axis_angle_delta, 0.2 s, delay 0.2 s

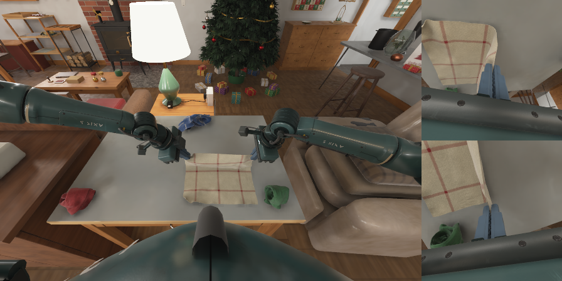R 475 -161 871, 26 14 -96, 97 1 26, 2. L 476 89 873, 24 -41 -88, 96 1 26, 2. Base. Head 0 45. Camera 110 0 1320, 71 0 -71, 0 -100 0

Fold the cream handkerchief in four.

right position: -3.5 0.1 -0.2; rotation: 0.00 -1.00 -0.01 4.4; gripper: 0.3
left position: -3.6 -0.1 -0.3; rotation: 0.00 -1.00 0.01 4.2; gripper: 0.3
base: 0.0 0.0 0.0
